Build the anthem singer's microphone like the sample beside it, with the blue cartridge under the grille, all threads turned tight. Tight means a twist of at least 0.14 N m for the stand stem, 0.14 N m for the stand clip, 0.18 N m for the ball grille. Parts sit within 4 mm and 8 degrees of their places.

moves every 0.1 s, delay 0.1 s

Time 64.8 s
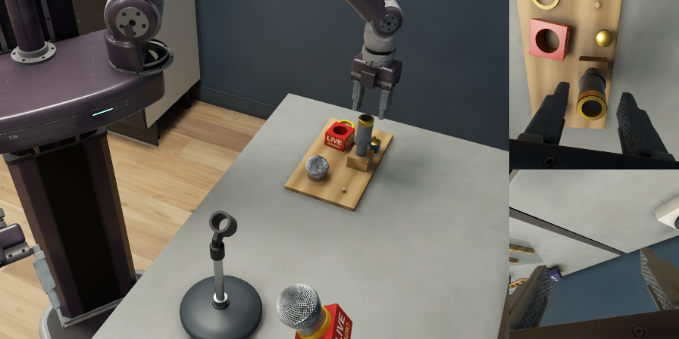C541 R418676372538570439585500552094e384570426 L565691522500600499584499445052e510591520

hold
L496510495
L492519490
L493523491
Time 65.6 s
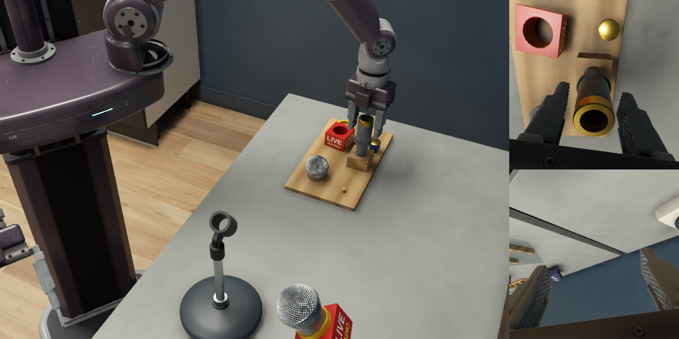C541 R418676372538570439585500552094e384570426 L563703519501600500584499445052e512598518

L499503501
hold
hold
hold
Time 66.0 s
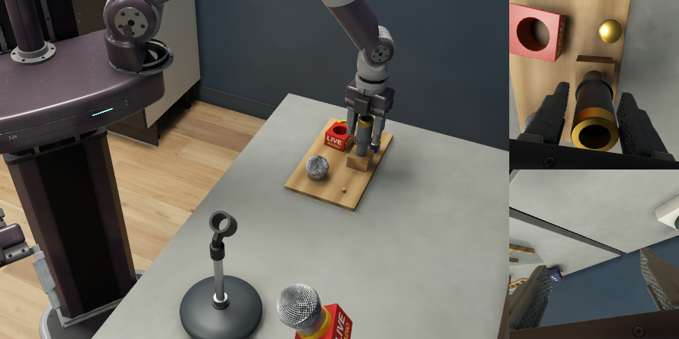C541 R418676372538570439585500552094e384570426 L563706519501600500584499445052e513600518

hold
L499498500500500500460
L499498500500500500460
L499499500500500500460
L498499500500500500490
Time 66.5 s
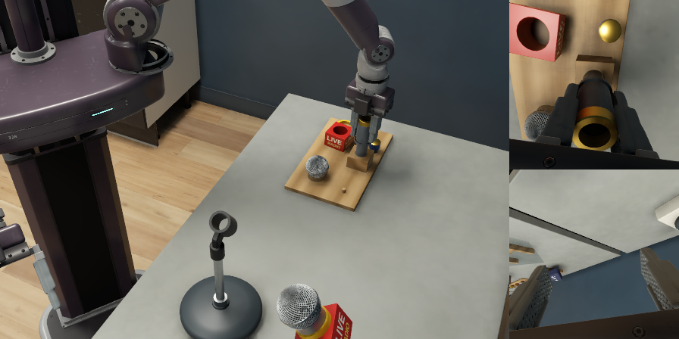C541 R418676372538570439585500552094e384570426 L563706519501600500584499445034e513600518

R506501508500498499500 L498491501500500500490
R519505521499495497500 L499478501500500500490
R530507533499492495464 L498469498
R535509540499490494500 L493469493
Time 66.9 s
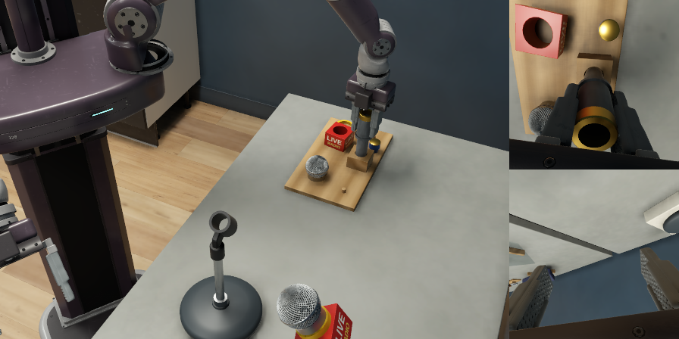C541 R423677378542568440583498556092e386570427 L563700519501600500584499445035e512597518

R538510543498488493500 L484473484
R540510544497487492500 L474478471
R540510544497486491500 L466484461
R540510544497486491500 L463489457
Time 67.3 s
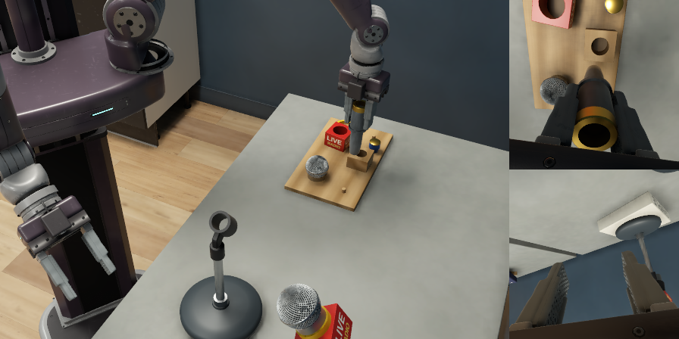C541 R440681395558561446572493569058e397576431 L555691510501600500584499445035e506586514

R539509544497485491500 L462492456500500501500
R540508545497485491500 L462494456
R540508545496485490500 L462496457
R539508545496485490500 L462498457
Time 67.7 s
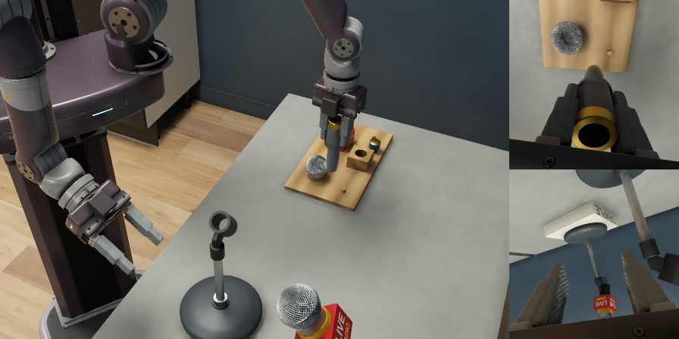C541 R457685413575551457555489583058e410586438 L540688491501600501584499445035e497578503

R539508545495486489500 L465501460
R539508545495486489500 L470505467
R539508545495486489500 L480506478
R539507545495486489500 L490503490
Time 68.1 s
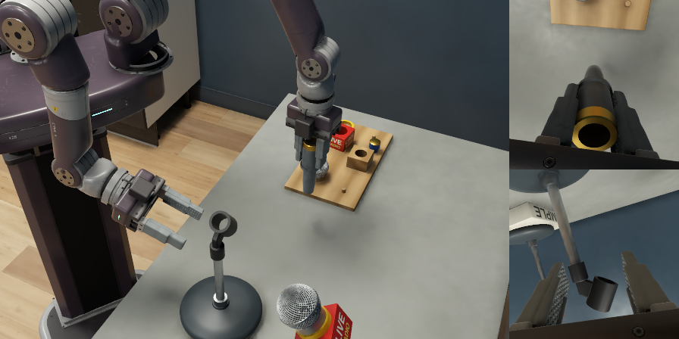C541 R474689432588536470536488593058e421598448 L527690476501600500584500445035e491575493

R538507545495487489500
R538507545495487489500
R537507544495488490500
R538507544494489490500
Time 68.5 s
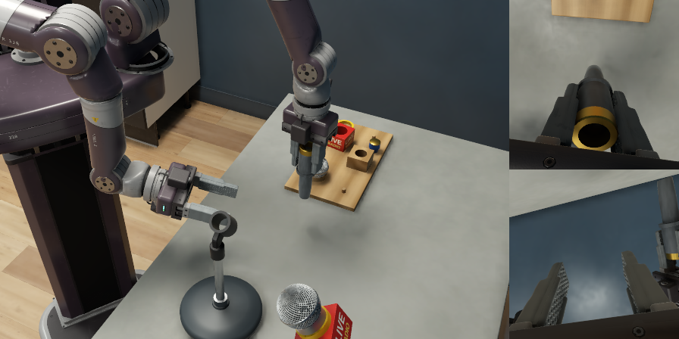C541 R491693450597520485517491598058e428611458 L526690474500600500584500445035e490576492

R538507543495490490500
R537507543495490491500
R535506539496491492500
R531505532497493493500
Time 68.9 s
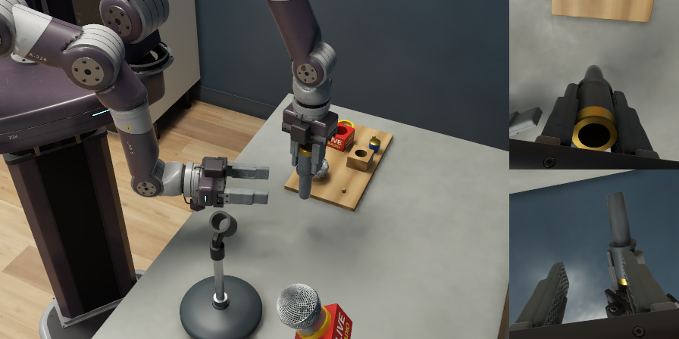C541 R508696468600505498502497600058e432625468 L526690474500600500584500445035e490576492

R522503522498495495500
R509501510
hold
hold
